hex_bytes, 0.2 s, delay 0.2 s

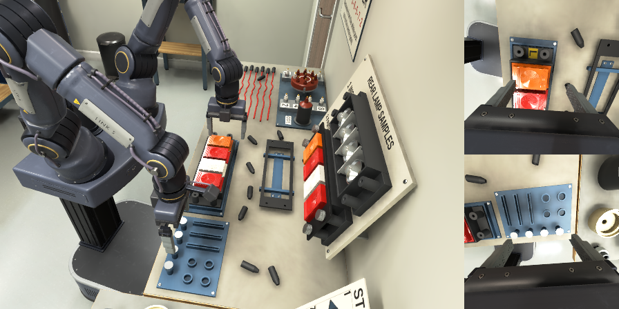R -113 640 454, 1 100 0, -16 0 -99, 110. L -4 669 843, 0 100 0, 99 0 -15, 96. Base. Camera 773, 1 67 74, 100 -2 0

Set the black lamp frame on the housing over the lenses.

80080080080080080000A7BAA4C810800800800000800800800
